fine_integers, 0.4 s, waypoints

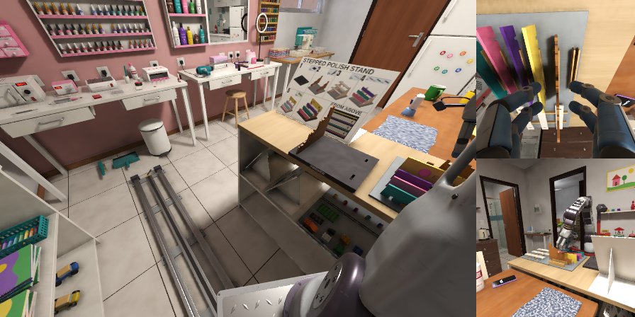R 584 -502 138, -30 -17 -94, 51 -86 0, 43, tips 18 -29 146, 18 29 147, -18 30 147, -18 -30 147. Base. Camera 333 178 407, 75 -11 -66, -14 -99 0
58383,-50248,13783,29039,7953,-5143,4285,1848,-2949,14646,1842,2936,14694,-1842,2969,14683,-1842,-2954,14695,0,0,0

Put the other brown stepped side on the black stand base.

58399,-50227,13389,28974,7944,-5152,4294,1848,-2933,14643,1842,2946,14688,-1842,2978,14677,-1842,-2960,14689,1,9,2
